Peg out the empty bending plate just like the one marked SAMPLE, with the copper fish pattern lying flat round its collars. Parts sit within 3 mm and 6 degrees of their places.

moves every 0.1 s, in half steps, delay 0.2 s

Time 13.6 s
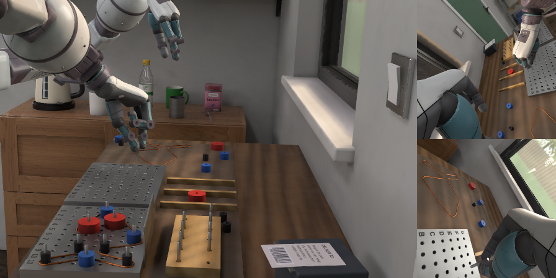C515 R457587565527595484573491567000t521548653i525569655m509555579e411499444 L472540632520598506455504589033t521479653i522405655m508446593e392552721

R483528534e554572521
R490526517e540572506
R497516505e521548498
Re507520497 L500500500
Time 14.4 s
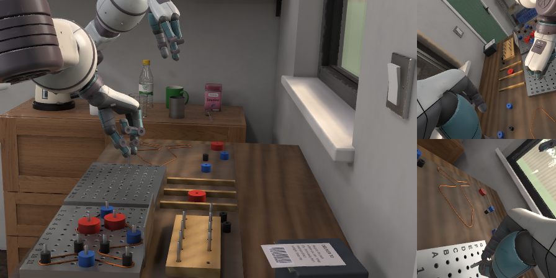C515 R452594575527595485573490568000t521548653i525569655m509555579e428519453 L472540632520598505455504589033t521479653i522405655m508446593e392553721

R499516502e510526503
R500516500e508522499
R498516499
R496520495t501505499i501495499m500501499
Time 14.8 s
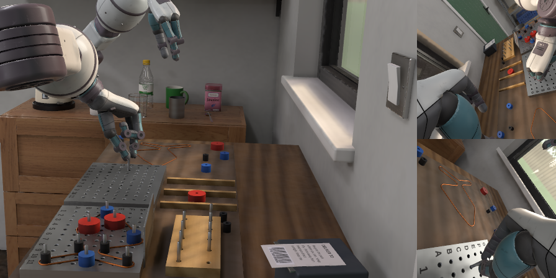C515 R452597576527595485573491568000t521548653i525569655m509555579e429522453 L472540632520598505455504589033t521479653i522405655m508446593e392553721

R498514496t500502500i500498500m500500499
R498508499t500499500i500500499m500499500
Ri500500499m500499501
Rt500499500i500501500
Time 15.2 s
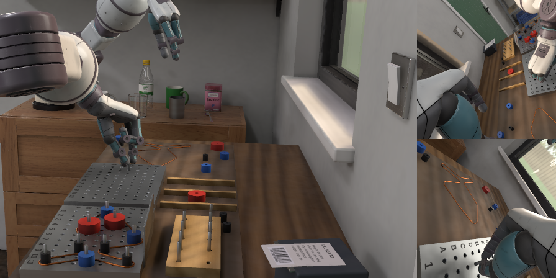C515 R451600575527595485573490568000t521548653i525570655m509555579e430524453 L472540632520598505455504589033t521479653i522405655m508446593e391553721

R500500500i500501500
Rt500497500i499503500
Rt500493500i499506500m500500503
Rm500500506
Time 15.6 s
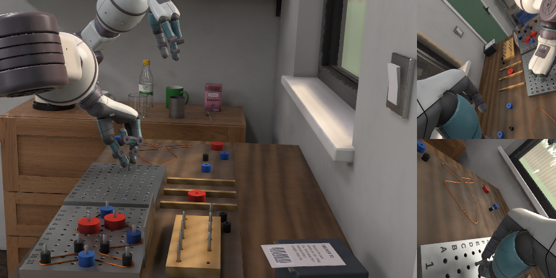C515 R451600575527595485573490568000t521546653i524571655m509555580e430525453 L472540632520598505455504589033t521479653i522405655m508446593e392553721

Rm500500504
R500498500m500500508
R500484500
R501468498m500500506
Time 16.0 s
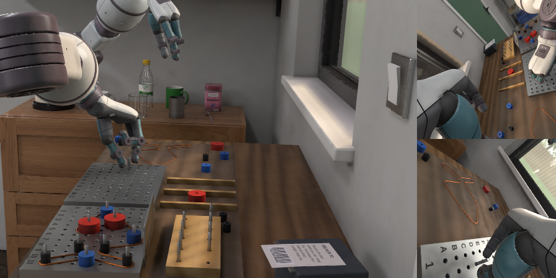C515 R451600575527595485573491568006t521540653i524577655m509554585e430525453 L472540632520598505455504589033t521479653i522405655m508446593e392553721

R509448487t500499500e477476477
R521436471500498500500m500500502e464480457
R536436447500496500500e448484436
R547444430500496500500m500500501e440494423
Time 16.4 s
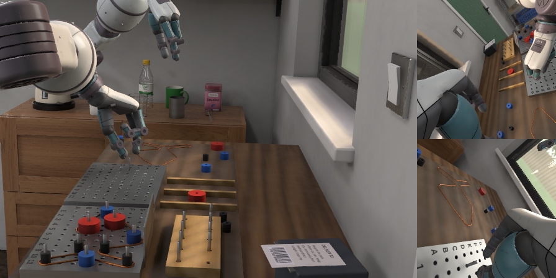C515 R452592574527595485573490568006t521539653i524577655m509554591e428521451 L472540632520598505455504589033t521479653i522405655m508446593e392553721

R555454419500496500500e436506420
R559464417499496502500e440516423
R560472415500496500500e441522428
R562476414500494500500e444524438
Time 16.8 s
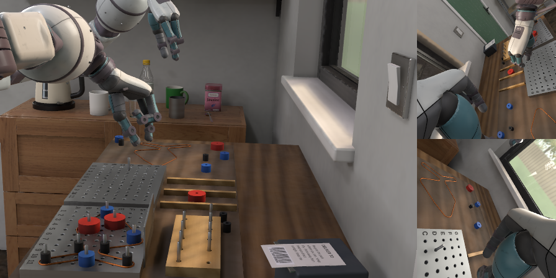C515 R463581559528595485571490570007t521539653i524577655m509554593e416520436 L472540632520598505455504589033t521479653i522405655m508446593e391553721

R563482412500494500500e446526442
R563488412500496500500e452526451
R560496413500496500500e457530457
R560502413500494500500e461530462
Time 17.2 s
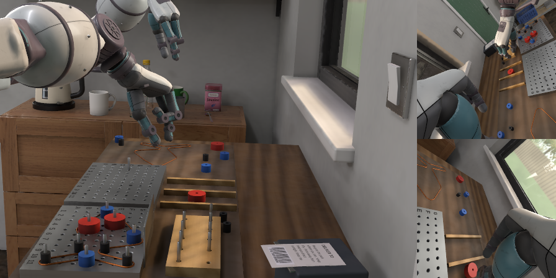C515 R476576540528595487568490573007t521539653i524577655m509554593e404525422 L472540632520598505455504589033t521479653i522405655m508446593e391552721

R563510412e466528468
R563516412500496500500e471526475
R559528417500494500500e476534475
R557540420
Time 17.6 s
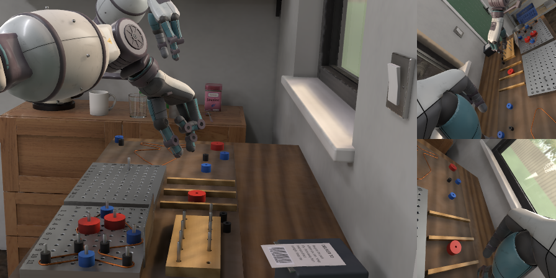C515 R489577522528595488565490575007t521539653i524577655m509554593e395531414 L472540632520598505455504589033t521479653i522405655m508446593e391552721

R549556432498496499500
R538568446
R523572467
R510564485t500502500i500498500e501528496
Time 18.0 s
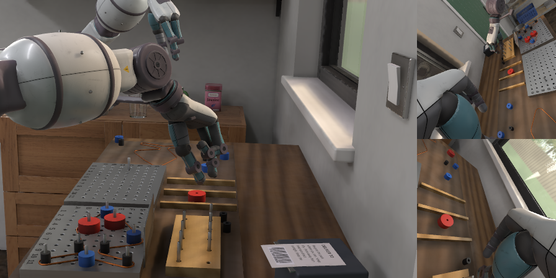C515 R500587506529595488562491578007t521539653i524577655m509554593e391537410 L472540632520598505455504589033t521479653i522405655m508446593e391552721

R502548494t500506500i500495500
R500532500
R500516500t500505500i500495500
Rt500505500i500495500
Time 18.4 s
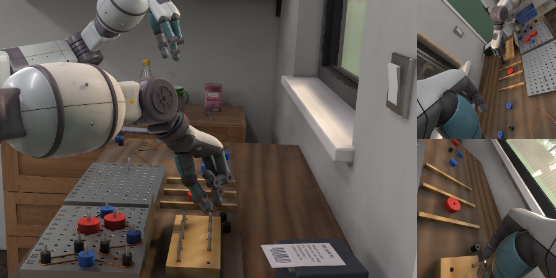C515 R503599503529595488562491578002t521542653i524574655m509554593e391543409 L472540632520598505455504589033t521479653i522405655m508446593e391553721

Rt500505500i500495500
Rt500505500i501494500
Rt500502499i500497499
R500496500t501505498i501494498m500500498
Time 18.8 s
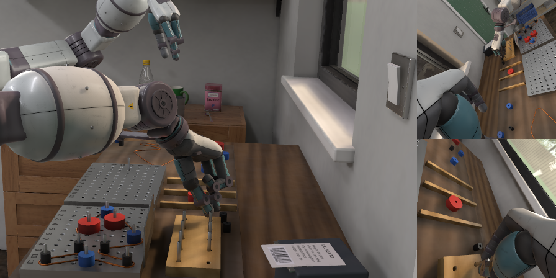C515 R503600503529595488562491578000t521547654i524570656m509554593e391543409 L472540632520598505455504589033t521479653i522405655m508446593e392553721

R500492500t501507497i501493497m500499496
R500488500
R499484502t501508498i501492498m500500496
R498474503m500500496
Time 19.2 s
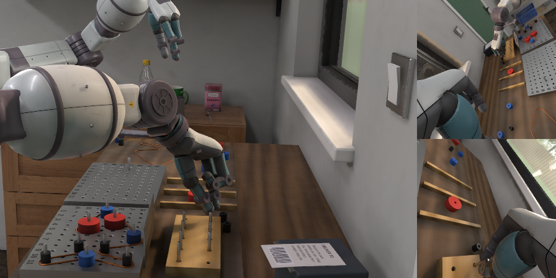C515 R503599503529595488562491578000t521547653i524569655m509554590e391543409 L472540632520598505455504589033t521479653i522405655m508446593e392553721

R494464505500498500500m500500496
R479454519500496500500m500500496
R460450538500492500500
R443458555500490500500m500500496e497488500
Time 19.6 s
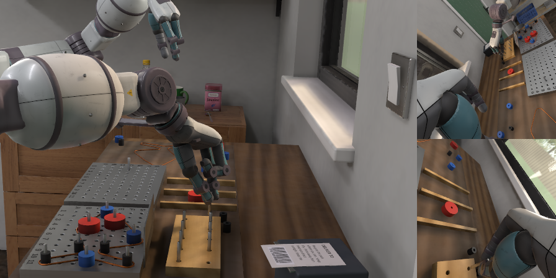C515 R502593504529595488562490578000t521547653i524568656m509554585e391541409 L472540632520598505455504589033t521479653i522405655m508446593e392553721

R432470567500488500500e500490503
R427482571500488503500e505488506
R426488573500486503500m500501498e509486509
R425496574500486500500e510492507
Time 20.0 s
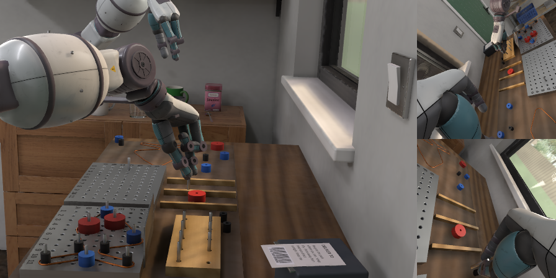C515 R489585516531595491555490583000t521547653i524568656m509554581e390538409 L472540632520598505455504589033t521479653i522405655m508446593e392553721

R425502574500486500500
R427504575502486501500m500501499
R428506574502486501500
R426512573502486501500e527490521
